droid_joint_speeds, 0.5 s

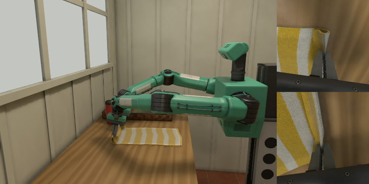R joints 101 11 -116 61 -76 68 -44, 773 -66 51, 18 0 -98, 98 1 18, 5. L joints 98 16 -108 64 95 -72 -42, 769 96 51, 18 0 -98, 98 1 18, 4. Torso joints 516. Base. Camera 400 1331 585, 17 -96 -21, -99 -17 -1

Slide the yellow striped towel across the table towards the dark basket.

[0.11, 0.11, -0.13, 0.39, -0.30, -0.32, 0.32, 1.00, 0.07, 0.12, -0.09, 0.39, -0.32, 0.22, 0.42, 1.00, -0.001, 0.000, 0.000, 0.000]
